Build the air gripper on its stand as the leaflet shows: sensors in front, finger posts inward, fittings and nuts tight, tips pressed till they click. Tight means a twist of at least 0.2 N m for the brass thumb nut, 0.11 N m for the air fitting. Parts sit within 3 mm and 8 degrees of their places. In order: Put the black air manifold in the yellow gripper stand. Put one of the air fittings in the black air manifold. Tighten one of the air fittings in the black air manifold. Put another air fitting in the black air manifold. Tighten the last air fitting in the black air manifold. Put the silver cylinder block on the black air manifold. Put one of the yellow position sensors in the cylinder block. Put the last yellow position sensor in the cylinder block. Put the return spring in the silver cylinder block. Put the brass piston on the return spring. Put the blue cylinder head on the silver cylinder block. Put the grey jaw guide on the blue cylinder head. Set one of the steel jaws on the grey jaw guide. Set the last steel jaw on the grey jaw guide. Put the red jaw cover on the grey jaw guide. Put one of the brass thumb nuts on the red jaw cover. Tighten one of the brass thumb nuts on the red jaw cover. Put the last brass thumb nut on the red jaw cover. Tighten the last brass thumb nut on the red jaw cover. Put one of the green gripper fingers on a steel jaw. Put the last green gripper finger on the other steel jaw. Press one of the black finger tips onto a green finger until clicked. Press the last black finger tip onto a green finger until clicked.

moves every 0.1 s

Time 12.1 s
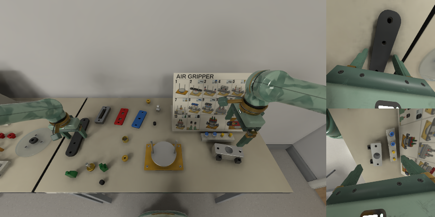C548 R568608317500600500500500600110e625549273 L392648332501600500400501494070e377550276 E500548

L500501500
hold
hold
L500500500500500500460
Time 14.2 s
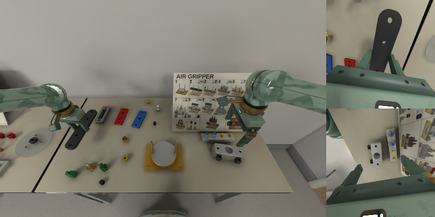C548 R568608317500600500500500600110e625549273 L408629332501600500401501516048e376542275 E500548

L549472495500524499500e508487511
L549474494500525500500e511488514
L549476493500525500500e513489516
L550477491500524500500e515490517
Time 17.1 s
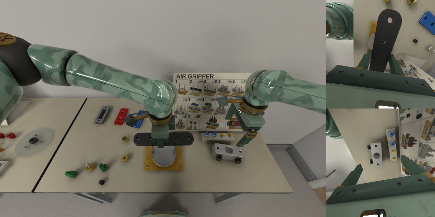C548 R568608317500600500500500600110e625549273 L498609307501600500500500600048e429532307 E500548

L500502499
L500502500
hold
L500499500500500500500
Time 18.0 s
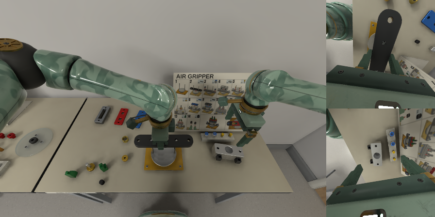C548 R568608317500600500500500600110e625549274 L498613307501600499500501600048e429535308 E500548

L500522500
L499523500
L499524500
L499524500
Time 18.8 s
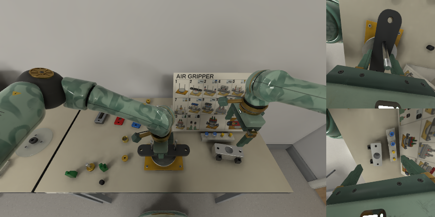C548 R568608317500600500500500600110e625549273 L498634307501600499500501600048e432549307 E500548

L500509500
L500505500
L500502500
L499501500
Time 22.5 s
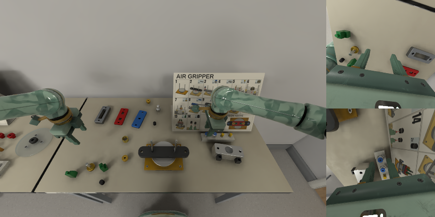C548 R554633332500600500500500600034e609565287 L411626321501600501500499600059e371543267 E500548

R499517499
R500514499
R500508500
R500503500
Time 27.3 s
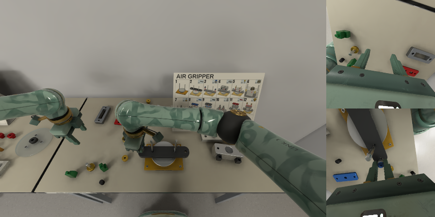C548 R478627308501600499481499402017e549575299 L411626321501600501500499600059e371543267 E500548

R500503499
R500504499
R500505500
R500505500
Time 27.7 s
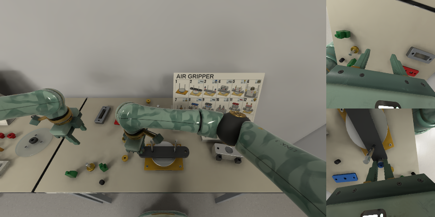C548 R478629308501600500481500402017e549576299 L411626321501600501500499600059e371543267 E500548

R500504499
hold
hold
R501500500
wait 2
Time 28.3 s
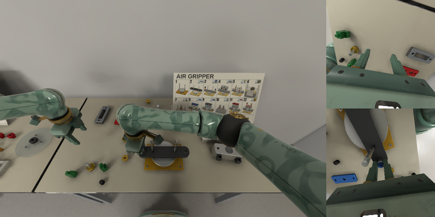C548 R478630308501600500481500402017e549577298 L411626321501600501500499600059e371543267 E500548

R500500499500509500500
R500500499501521501500
R500500499501536501500e502500500
R500500500500549500500
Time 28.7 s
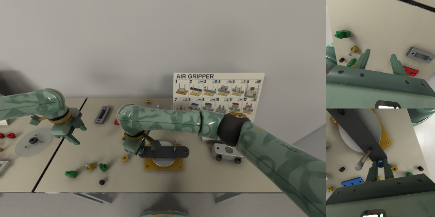C548 R478630308500600500454500411017e549577298 L411627321501600501500499600059e371543267 E500548

R500500500500555500500
R500500500501556500500
R501500500501556500500
R501500500500556500500
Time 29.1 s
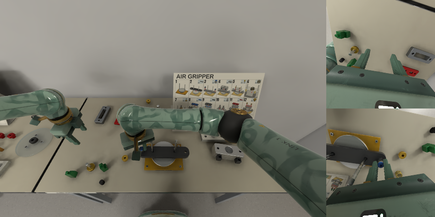C548 R478630308500600500404500473017e550574300 L411627321501600501500499600059e371543267 E500548

R500500500500556500500e500496502
R501500500500557499500
R501500500500557500500
R501500500501557500500
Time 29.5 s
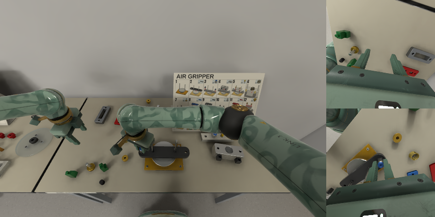C548 R478630308499600500410500544017e550572301 L411627321501600501500499600059e371543267 E500548

R501500500500557499500
R502500500500557500500
R502499500501556500500
R502499500500557499500e499494502
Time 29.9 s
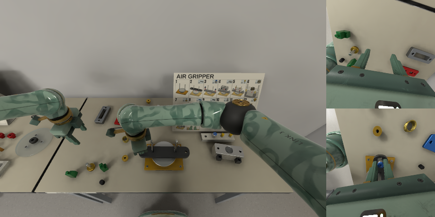C548 R478630308499600500482499598017e550568303 L411627321501600501500499600059e371543267 E500548

R502499500500557499500
R502500500501557500500
R502499500501556500500
R502499499500556500500
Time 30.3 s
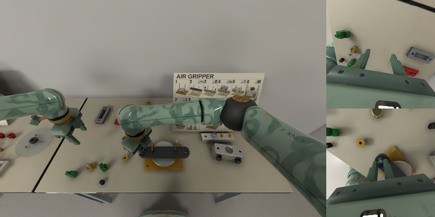C548 R478630308499600501560500580017e549565304 L411627321501600501500499600059e371543267 E500548

R501499499500557500500
R501499499500557499500
R501499499500556500500
R501499499500554500500e498493502
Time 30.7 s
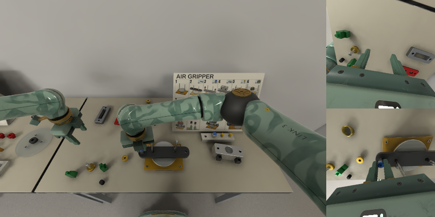C548 R478630308500600501598500519017e548560305 L411627321501600501500499600059e371543267 E500548

R501499499500543500500
R500499500500529500500
R500499500500515499500
hold
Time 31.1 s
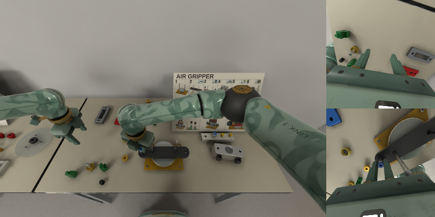C548 R478630308500600500593500463017e548559305 L411626321501600501500499600059e371543267 E500548

hold
R500499499500500500514
R500499499500500500509
hold
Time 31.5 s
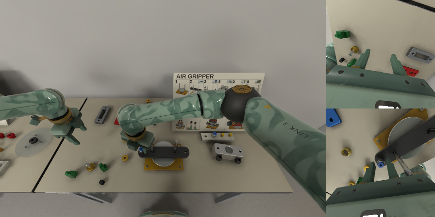C548 R478630308500600501593500463026e548559305 L411626321501600501500499600059e371543267 E500548

hold
R501500500500498500500
R501500500500491500500
R500500500500480500500
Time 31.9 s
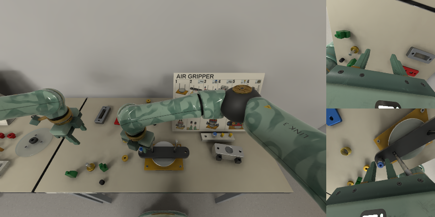C548 R478630308500600500595500468026e548559305 L411627321501600501500499600059e371543267 E500548

R500500500500465500500
R500500500500451500500
R500500499500445499500
R500499499500443499500
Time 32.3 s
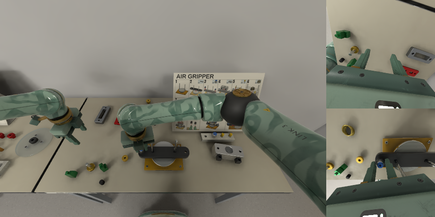C548 R478630309500600501598500521026e548562304 L411627321501600501500499600059e371543267 E500548

R500499499500443500500
R501500499500443500500
R500500500500444500500e502512496
R500500500500444499500
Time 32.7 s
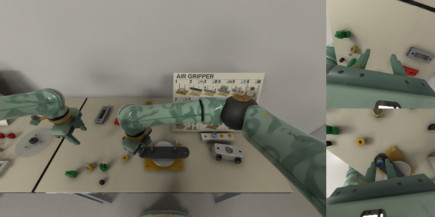C548 R478630308500600501550499587026e549566303 L411626321501600501500499600059e371543267 E500548

R500500499500444499500
R500500499500443500500
R501499500500444500500
R501500499500443500500
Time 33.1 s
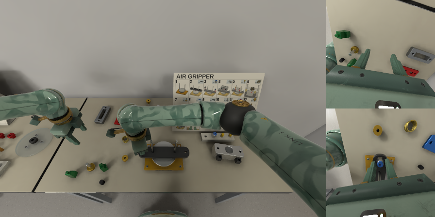C548 R478630308500600501470499595026e550569302 L411627321501600501500499600059e371543267 E500548

R500500499500443500500
R500500500500444499500
R500500500500443499500e499509496
R500499499499443500500
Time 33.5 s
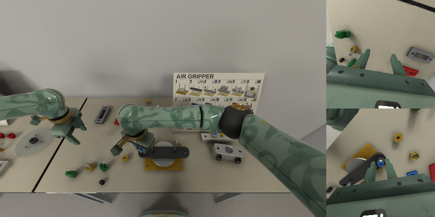C548 R478630308500600500409500542026e549572301 L411627321501600501500499600059e371543267 E500548

R500499499499444500500
R501499500500444500500
R500500499500443500500
R500500499500444500500
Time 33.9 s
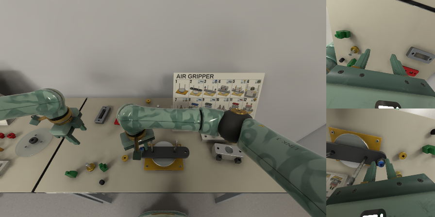C548 R478630308501600500413500452026e549575299 L411626321501600501500499600059e371543267 E500548

R500500499500444500500
R500499500500445500500e500509495
R500499500500457500500
R500500500500472500500
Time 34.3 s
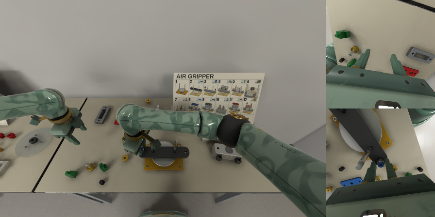C548 R478630308501600500468500405026e549578298 L411626321501600501500499600059e371543267 E500548

R500500499500485500500
hold
hold
R500499500500500500474
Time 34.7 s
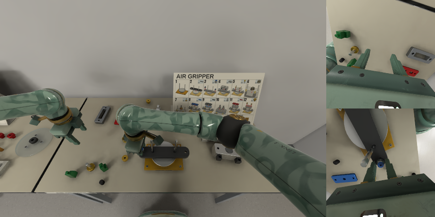C548 R478630308501600500481500402026e549578298 L411626321501600501500499600059e371543267 E500548

hold
hold
hold
R500500499500502500500
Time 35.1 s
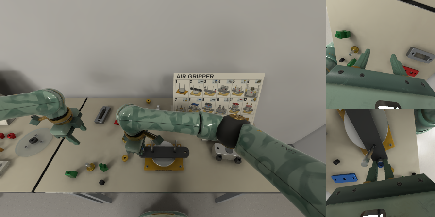C548 R478630308501600500481500402017e549578298 L411626321501600501500499600059e371543267 E500548

R500500499500510500500
R500500499500520500500
R500500500500536501500
R501500500500549501500
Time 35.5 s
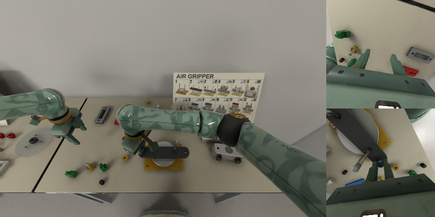C548 R478630308500600500445500416017e549577298 L411626321501600501500499600059e371543267 E500548

R501500500501555500500
R500500500500557500500
R500500500500557500500e500495502
R501500500501556500500
